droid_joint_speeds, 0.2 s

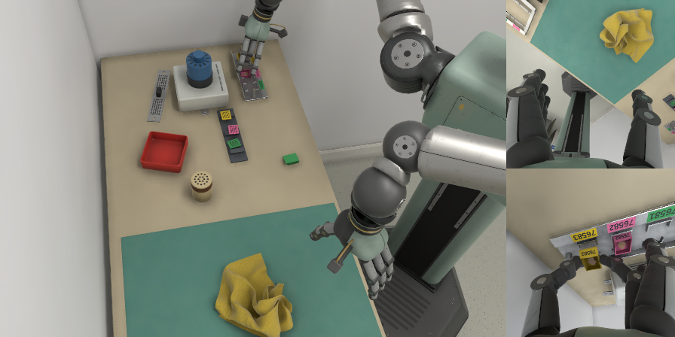R joints 56 138 -113 93 -22 22 13, -4 -773 42, 25 -18 -95, 72 69 6, 25, tips 0 -22 145, 23 83 143, 0 20 146, -23 83 143. L joints 131 -3 -110 86 -71 42 -91, 479 -80 274, 0 0 -100, 0 -100 0, 126, tips 0 76 145, 23 -74 147, 0 -74 147, -23 -74 147. Torso joints 678. Base. Camera 909 22 1101, -45 -36 -81, -67 74 4

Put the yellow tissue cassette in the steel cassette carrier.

[0.07, -0.08, -0.09, -0.07, 0.03, -0.03, 0.01, 0.92, 0.000, 0.000, 0.000, 0.000, 0.000, 0.000, 0.000, 0.000, 0.000, 0.000, 0.000, 0.000, 0.00, 0.00, 0.00, 0.00, 0.00, 0.00, 0.00, 0.00, 0.000, 0.000, 0.000, 0.000, 0.000, 0.000, 0.000, 0.000, 0.000, 0.000, 0.000, 0.000, 0.000, 0.000, 0.000, 0.00]
